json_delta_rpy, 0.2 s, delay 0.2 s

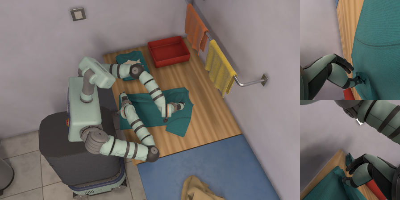R 311 131 844, 5 51 -86, -2 86 51, 18, tips 12 24 104, 18 54 106, 3 55 105. L 639 3 849, 7 73 -68, -99 12 3, 24, tips 13 -21 104, 18 -57 106, 4 -58 106. Base. Camera 263 -894 2265, 12 56 -82, 98 -22 0

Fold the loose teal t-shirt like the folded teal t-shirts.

{"right": {"position": {"x": 0.7, "y": -2.9, "z": 6.1}, "rotation": {"roll": -3.7, "pitch": 0.2, "yaw": 0.0}}, "left": {"position": {"x": -0.6, "y": -3.1, "z": 6.7}, "rotation": {"roll": -4.1, "pitch": 0.3, "yaw": 0.0}, "grip": 0.31}}
